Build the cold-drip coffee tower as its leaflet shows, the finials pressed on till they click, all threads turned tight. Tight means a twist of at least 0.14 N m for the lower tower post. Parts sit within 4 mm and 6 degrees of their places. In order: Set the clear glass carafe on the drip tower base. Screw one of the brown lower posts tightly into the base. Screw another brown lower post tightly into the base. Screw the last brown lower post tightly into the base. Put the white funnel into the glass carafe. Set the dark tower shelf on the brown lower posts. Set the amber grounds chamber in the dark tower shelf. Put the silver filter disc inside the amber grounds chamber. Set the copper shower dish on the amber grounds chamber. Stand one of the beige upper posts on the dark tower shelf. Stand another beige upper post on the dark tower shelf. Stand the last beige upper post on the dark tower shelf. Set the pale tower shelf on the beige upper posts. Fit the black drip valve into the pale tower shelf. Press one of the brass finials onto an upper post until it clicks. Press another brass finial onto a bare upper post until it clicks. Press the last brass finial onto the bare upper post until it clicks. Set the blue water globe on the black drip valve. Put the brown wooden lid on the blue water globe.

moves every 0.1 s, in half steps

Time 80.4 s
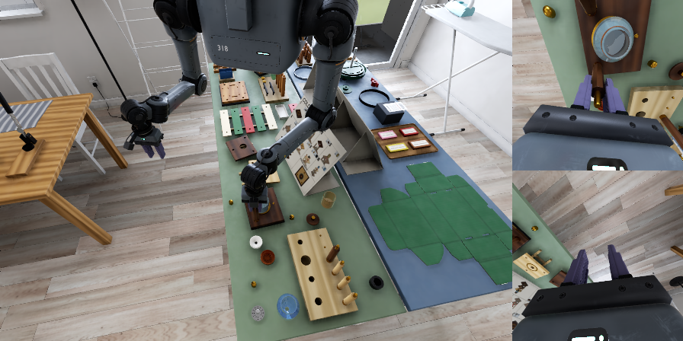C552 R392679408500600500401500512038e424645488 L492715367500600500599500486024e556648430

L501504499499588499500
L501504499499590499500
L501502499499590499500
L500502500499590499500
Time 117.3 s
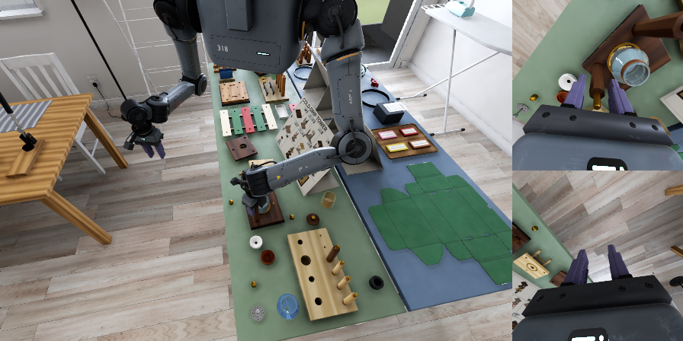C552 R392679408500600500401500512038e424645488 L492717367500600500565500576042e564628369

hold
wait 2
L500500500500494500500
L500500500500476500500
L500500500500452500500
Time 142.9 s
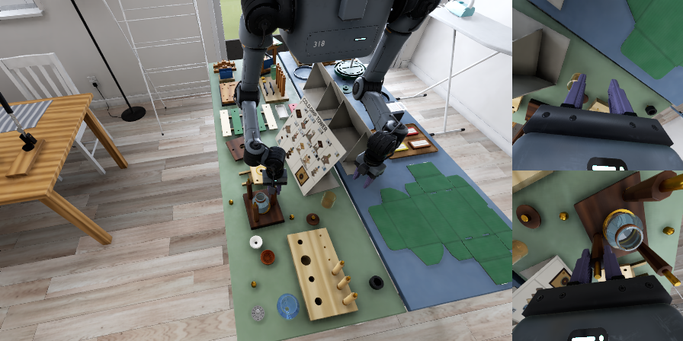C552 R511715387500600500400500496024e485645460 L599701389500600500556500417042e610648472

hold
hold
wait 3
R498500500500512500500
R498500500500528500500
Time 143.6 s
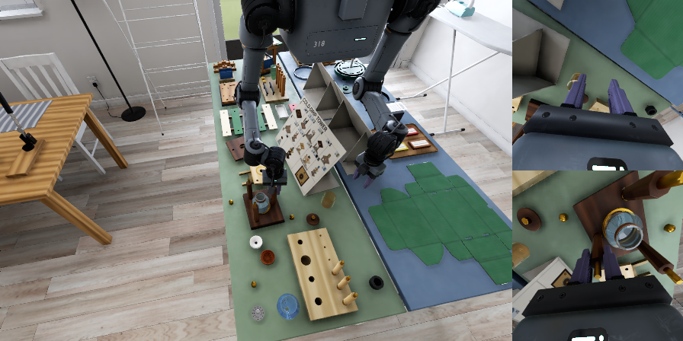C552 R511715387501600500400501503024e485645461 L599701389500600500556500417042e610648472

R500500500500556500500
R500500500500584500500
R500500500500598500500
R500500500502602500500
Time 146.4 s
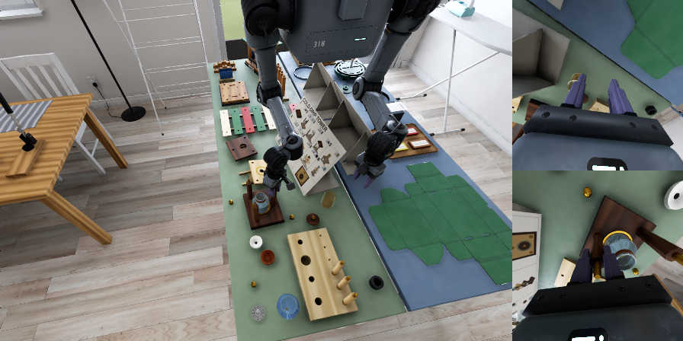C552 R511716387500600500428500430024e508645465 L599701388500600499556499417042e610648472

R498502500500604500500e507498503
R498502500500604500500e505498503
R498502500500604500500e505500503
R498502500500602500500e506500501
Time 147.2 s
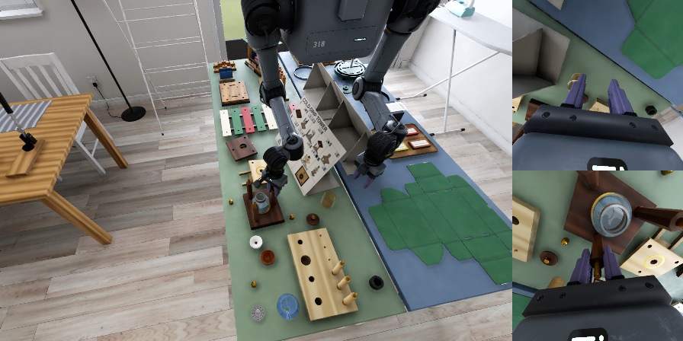C552 R511716387501600500425501567024e511645465 L599701389500600500556500417042e610648472

R500502500500534500500e505498497
R500502500500512500500
R500502500500502500500
hold
R500500500500500500500 L500498500
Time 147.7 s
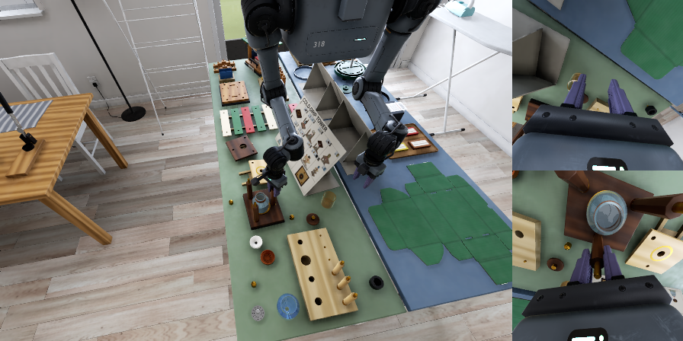C552 R511716387501600500433500575024e512645465 L599701389500600500556500417042e610648472

hold
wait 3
R500500500500500500510
hold
hold
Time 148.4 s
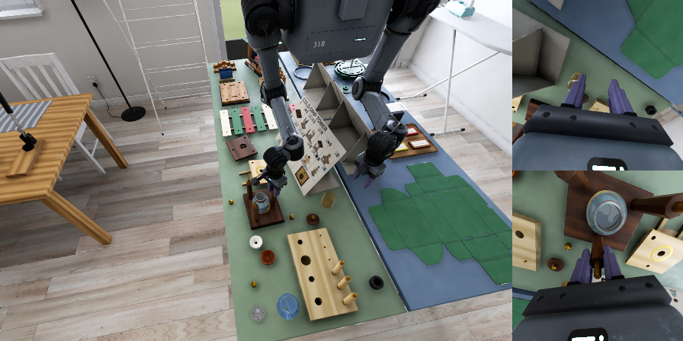C552 R511716387500600500434500575024e512645465 L599701388500600500556500417042e610648472

hold
hold
hold
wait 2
R500500500500490500500
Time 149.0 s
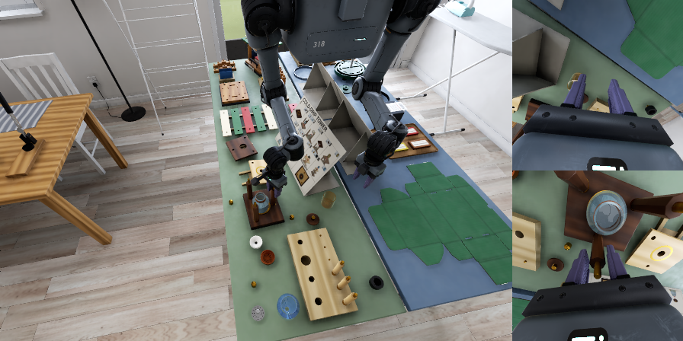C552 R511716387500600500433500574034e512645465 L599701388500600500556500417042e610648472

R500500500500470500500
R500502500500446500500
R498502500500420500500e470500511
R498500500500400500500
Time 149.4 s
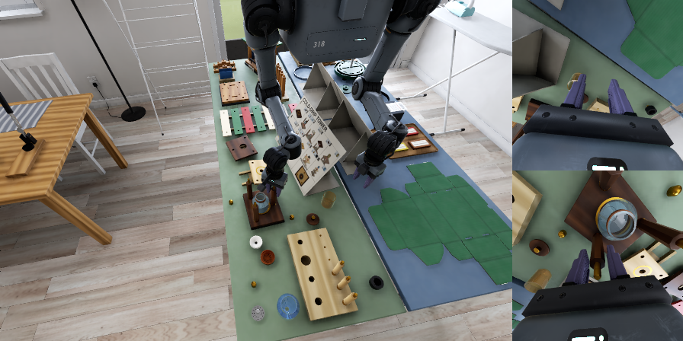C552 R511716387500600500406500533034e507645466 L599701388500600500556500417042e610648472

R500500500500394500500
R500500500500394500500
R502500500500394498500
R500500500500394498500
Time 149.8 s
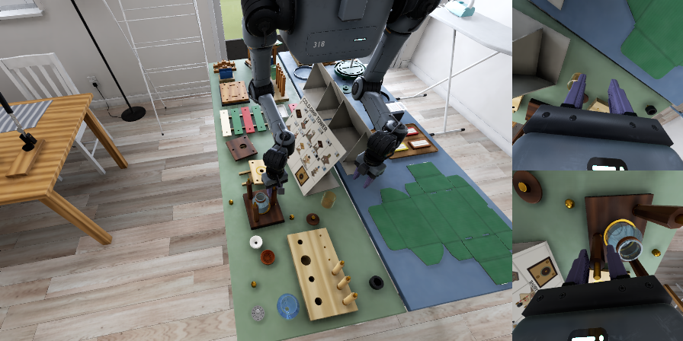C552 R511716387500600501408500462034e499645470 L599701388500600500556500417042e610648472

R500500502500394498500
R500498500500394498500
R500498500500394498500
R500500500498394498500
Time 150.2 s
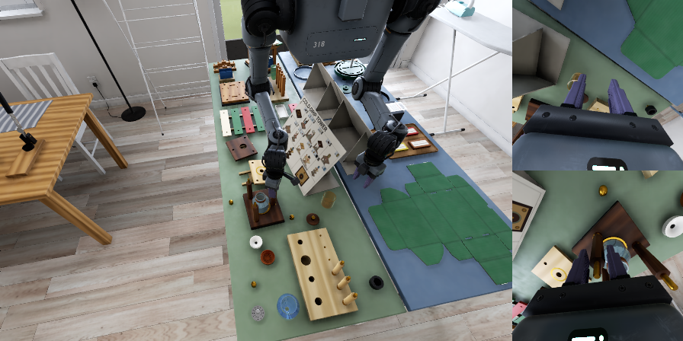C552 R511716387500600501476501403034e496643473 L599701388500600500556500417042e610648472

R500500500498394498500
R500500500500394500500
R500500498500394500500
R500500500500394498500
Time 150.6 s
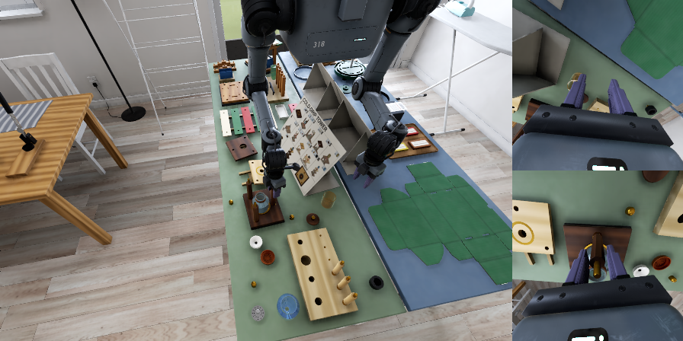C552 R511716387500600500555500417034e493643474 L599701388500600500556500417042e610648472

R500500500500394498500
R500500500500394500500
R500500500500394500500
R500500500500394500500e492506481
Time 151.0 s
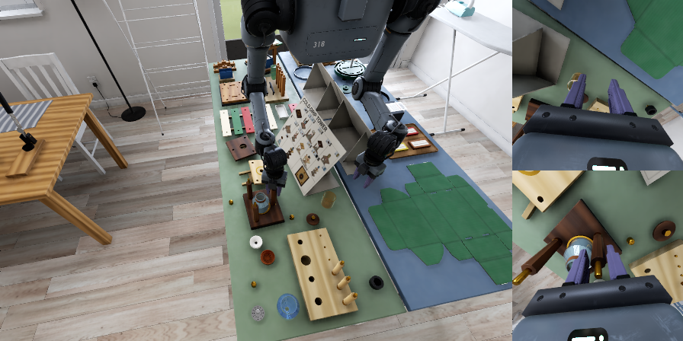C552 R511716387500600500597500474034e492643473 L599701388500600500556500417042e610648472

R500500500500394500500
R500500498500392500500
R502502500502394500500
R502500500502394500500
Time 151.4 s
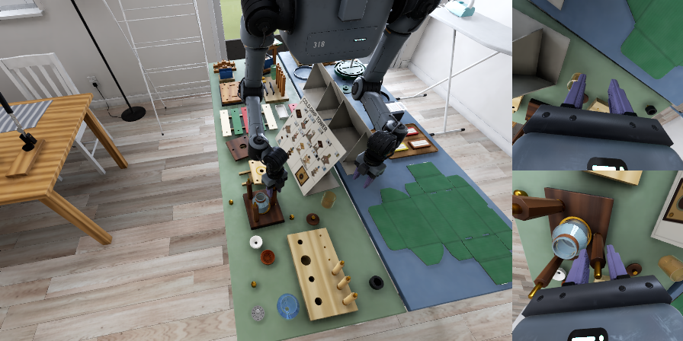C552 R511716387500600500578500563034e489645468 L599701389500600500556500417042e610648472

R500500500500394498500e481504467
R498500500500394498500
R498500500500394500500e474502467
R502502500500394500500e488502480
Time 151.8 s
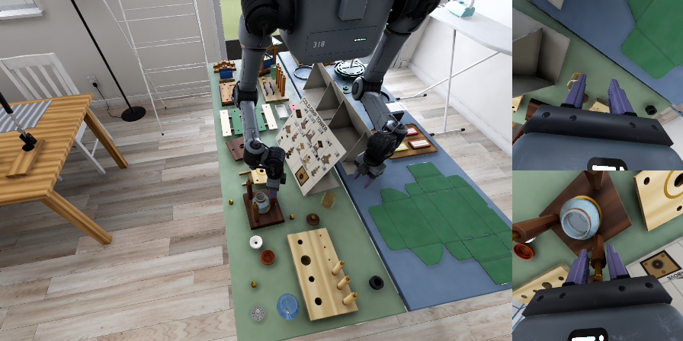C552 R511716387500600500507500600034e483645461 L599701388500600499556499417042e610648472

R502502502502394500500e498500492
R500500502500394500500e503500497
R500500500500392500500e500500498
R500500500500392500500e500500498
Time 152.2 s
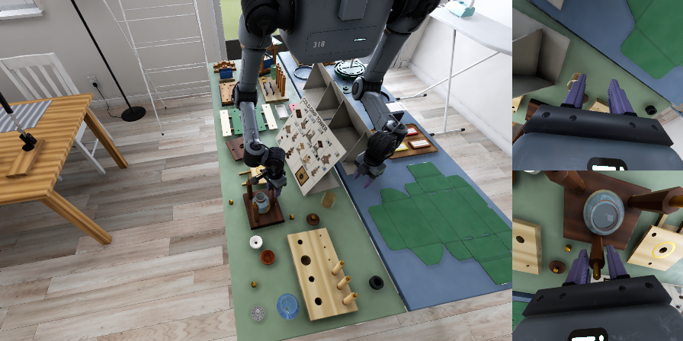C552 R511716387500600500431500572034e482645459 L599701388500600500556500417042e610648472

R502498498500394498500e498500498
R500500498500406500500e498500500
R498500500500432500500e500500502
R500500502500458500500e501500504
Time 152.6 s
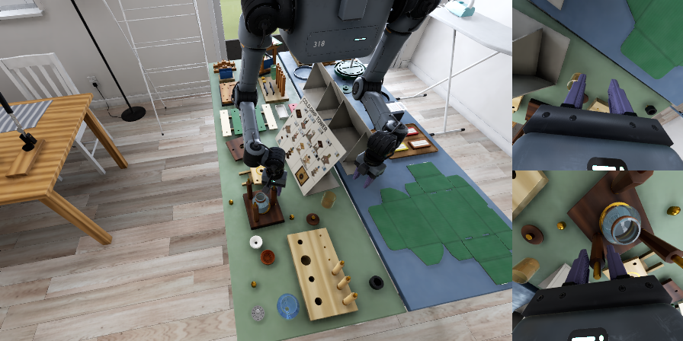C552 R511716387500600501402500522034e482645459 L599701388500600500556500417042e610648472

R500500500500482500500
hold
hold
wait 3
R502500500
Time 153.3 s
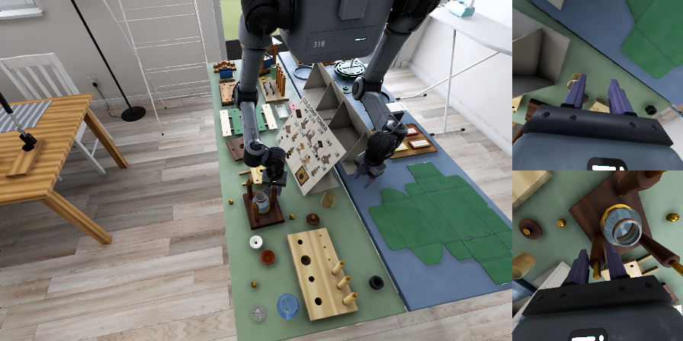C552 R511716387500600501401500514034e483645459 L599701388500600500556500417042e610648472

hold
hold
hold
R500502500500500500466
hold
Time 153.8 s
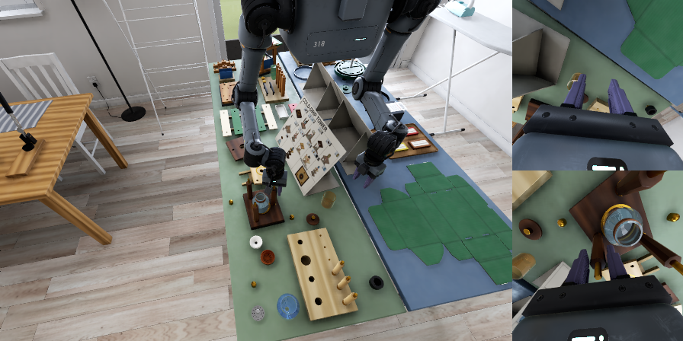C552 R511716387500600501401500514034e482645459 L599701388500600500556500417042e610648472

R500500500
hold
hold
hold
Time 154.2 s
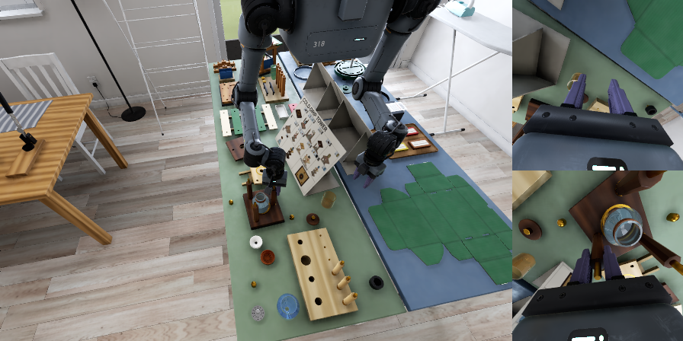C552 R511716387500600501401500514024e482645459 L599701388500600500556500417042e610648472

hold
hold
R502500500500508500500
R500500500500526500500
R502500500500552500500
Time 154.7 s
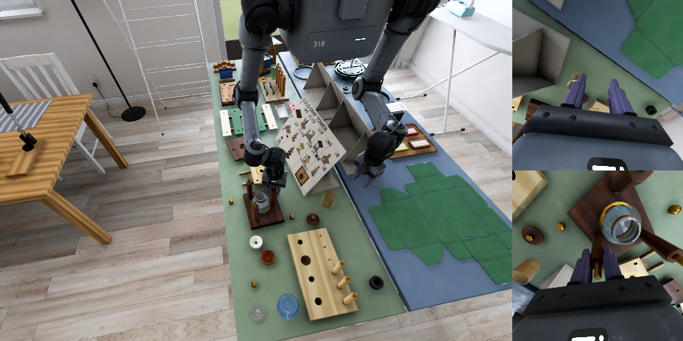C552 R511716387500600500404500528024e483645460 L599701389500600500556500417042e610648472

R502500500500582500500
R502500500500600500500
R502500500500606500500
R502500500500608500500
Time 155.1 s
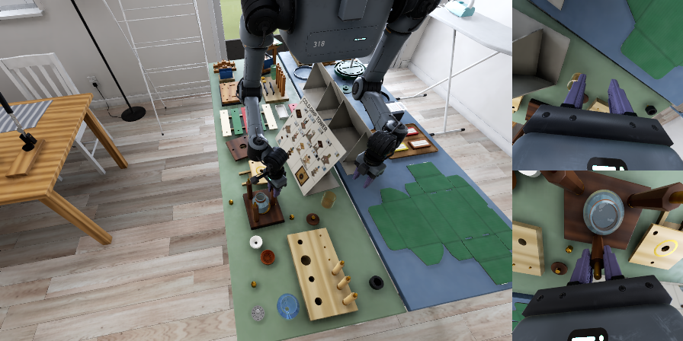C552 R511716387499600500450500587024e487644467 L599701389500600500556500417042e610648472

R502500500502608498500
R502500500502608498500
R502500500500608500500
R502500500500608500500
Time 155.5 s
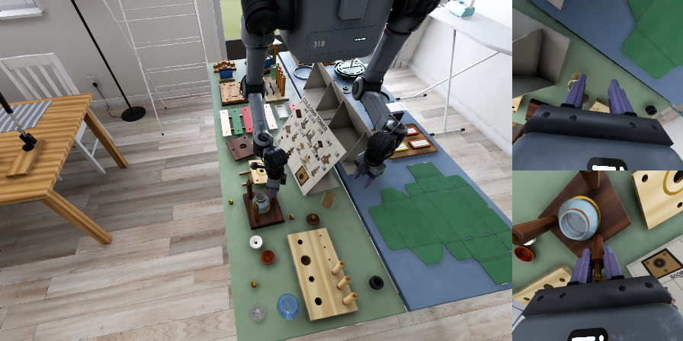C552 R511716387500600500530500595024e491643471 L599701389500600500556500417042e610648472

R502500500500608500500
R502500500500606498500
R502500500500606498500
R502500500500608498500
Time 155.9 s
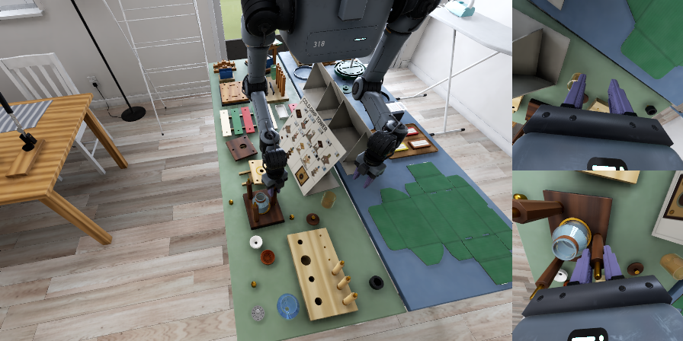C552 R511716387500600500591500542024e493643474 L599701389500600500556500417042e610648472

R502500500500608500500
R502500500500606500500
R502500500500606500500
R502500498500606500500
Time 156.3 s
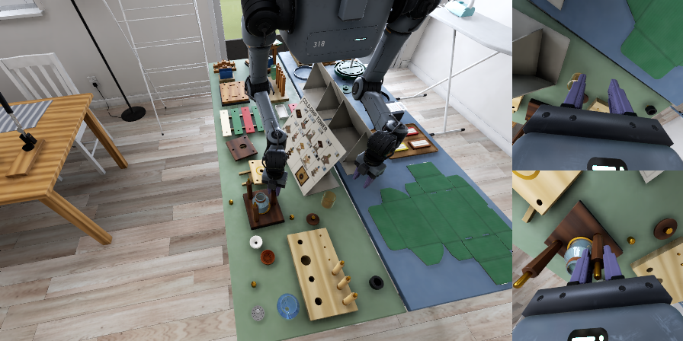C552 R511716387500600500592500461024e495643473 L599701389500600500556500417042e610648472

R502500500500606500500
R500500500500608500500
R500500498500606500500
R500500500500606500500
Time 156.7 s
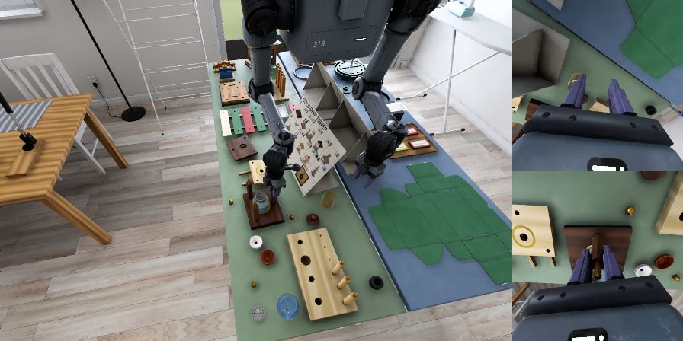C552 R511717387500600500533500406024e499644471 L599701389500600500556499417042e610648472

R500500500500608500500
R500500500500606498500
R500500500500606498500
R500500500500606500500e543502481
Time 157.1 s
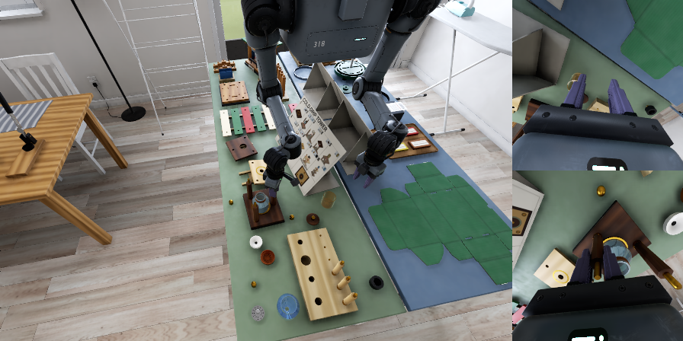C552 R511717387500600500452500412024e508645467 L599701388500600499556499417042e610648472

R500500500500606500500e522502489
R500500500500606500500e509500496
R500500500500606500500e504498499
R500500500500608500500e502500500
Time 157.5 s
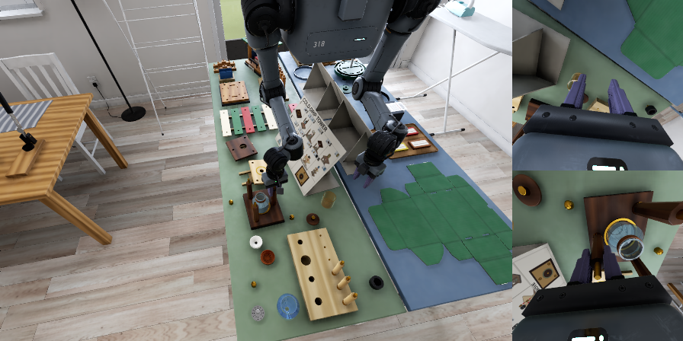C552 R511717387500600500403500475024e511645465 L599701388500600500556500417042e610648472

R500500500500608500500e502500500
R500500500500606500500e502500500
R502500500500606500500e502500498
R502500500500594500500e500500500
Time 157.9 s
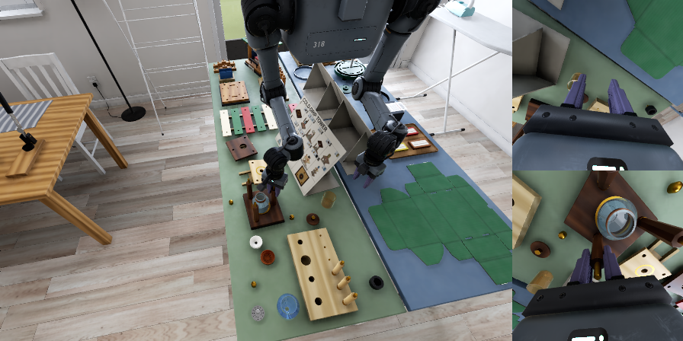C552 R511717387500600500415500553024e512645465 L599701388500600500556500417042e610648472

R502500500500570500500e498500500
R502500500500542500500e496500501
R502500500500518500500
hold
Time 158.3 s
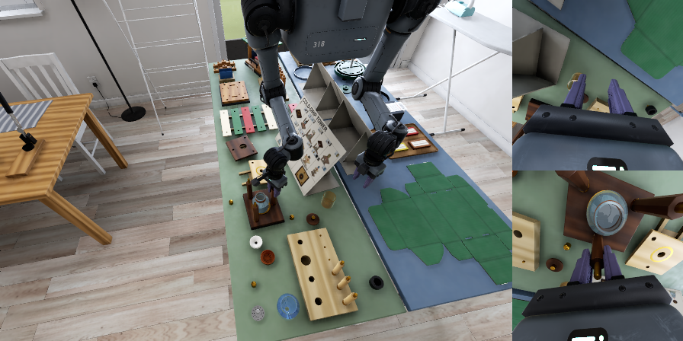C552 R511717387500600500433500574024e512645465 L599701388500600500556500417042e610648472

hold
R502500500500500500510
hold
hold
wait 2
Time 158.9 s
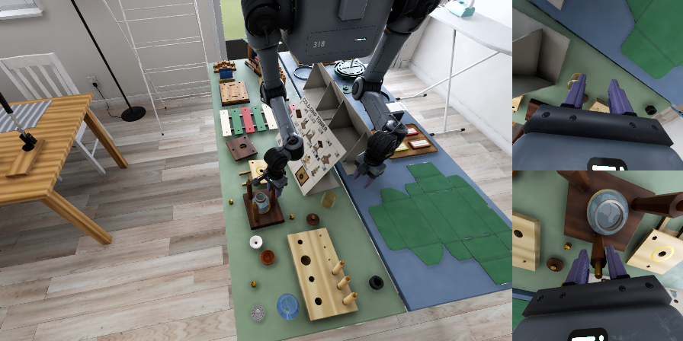C552 R511717387500600500433500574034e512645465 L599701388500600500556500417042e610648472

R498500500
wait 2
R500500500500490500500
R500500500500472500500e498500500
R498500500500448500500
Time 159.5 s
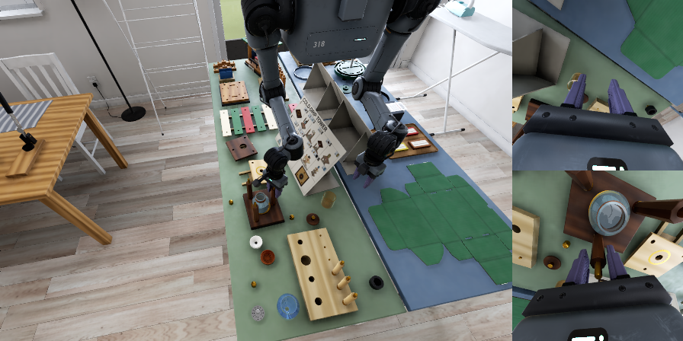C552 R511717387500600500426500567034e511645465 L599701389500600500556500417042e610648472

R500500500500420500500e475500509
R498500502500402500500
R500500500500396498500
R500500500500394498500
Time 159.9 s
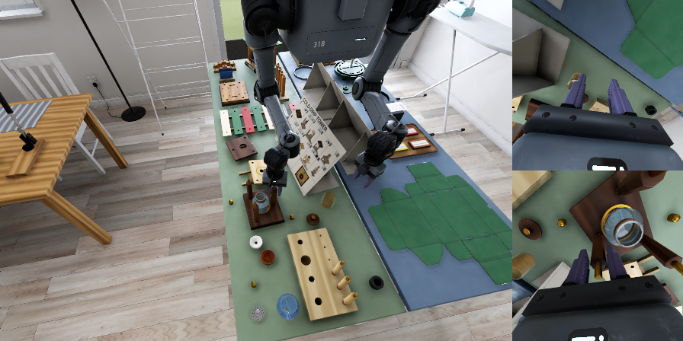C552 R511717387500600500400500503034e504645468 L599701388500600500556500417042e610648472

R500500500500394500500
R500500500500396500500
R500500500500396498500
R502498500500394498500
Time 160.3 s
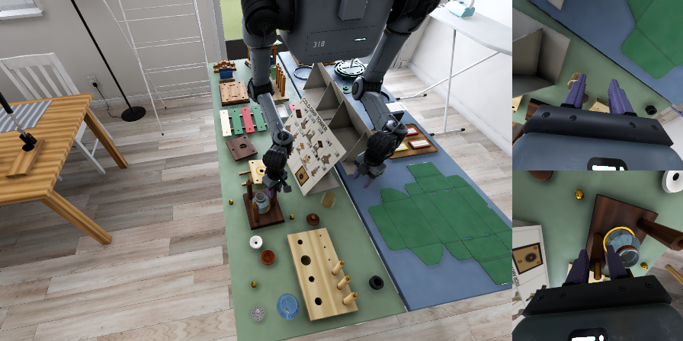C552 R511717387500600501430500429034e498644471 L599701388500600500556500417042e610648472

R500498500500394498500
R498500500500394498500
R500500500500396498500
R500500500498396498500
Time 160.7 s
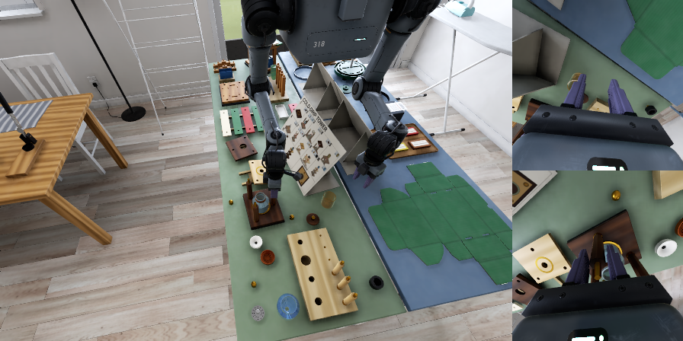C552 R511717387500600501505501400034e495643473 L599701389500600500556500417042e610648472

R500500500500394498500
R502500500500394500500
R502500498500394500500
R500500500500394498500
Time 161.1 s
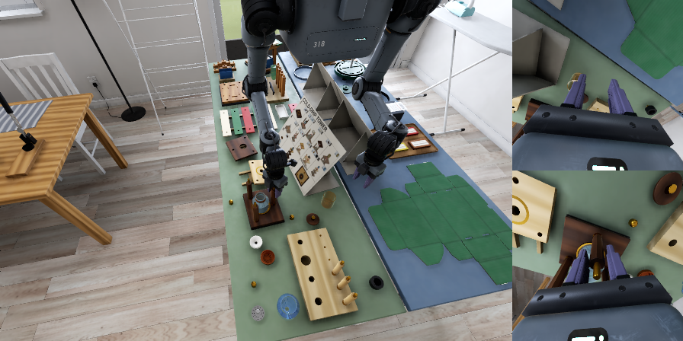C552 R511717387500600500577500436034e493643473 L599701388500600500556500417042e610648472

R500500500500396498500
R500500500500396500500e486506483
R498500500500394500500
R500500500500394500500
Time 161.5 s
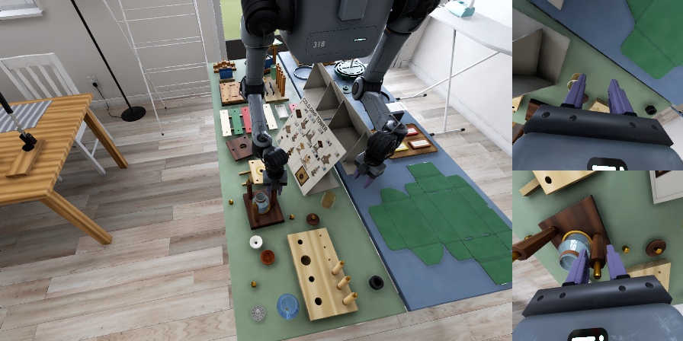C552 R511717387500600500599500513034e490644470 L599701388500600499556500417042e610648472

R502502500500394500500
R500500498500394500500
R500500498502394498500
R500500502502396498500e477504462
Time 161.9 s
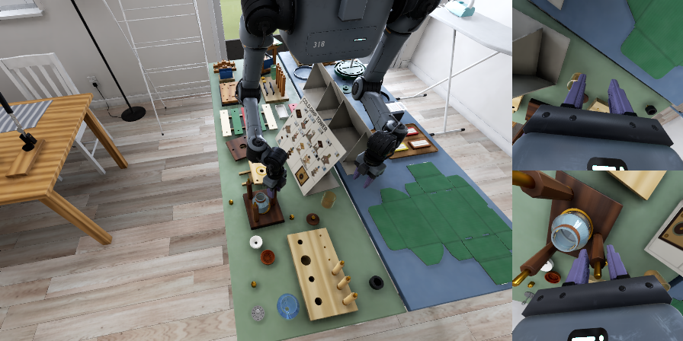C552 R511717387500600500558500582034e486645465 L599701388500600500556500417042e610648472

R502500500500396500500
R498500498500394500500
R500500500500394500500
R500502502500394500500
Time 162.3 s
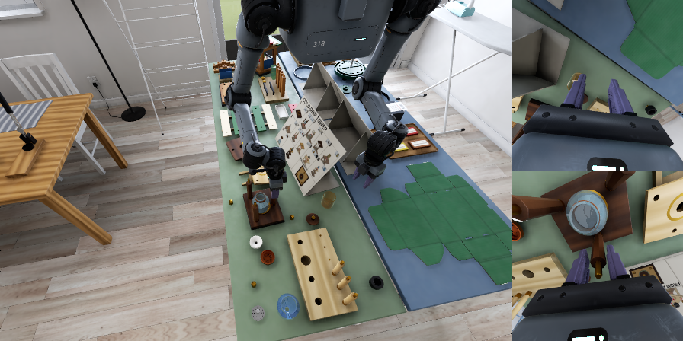C552 R511716387500600500490500599034e473644454 L599701388500600499556499417042e610648472

R498502500502394500500
R500500500502396500500
R502500500500396498500
R500500500500408498500e461478461
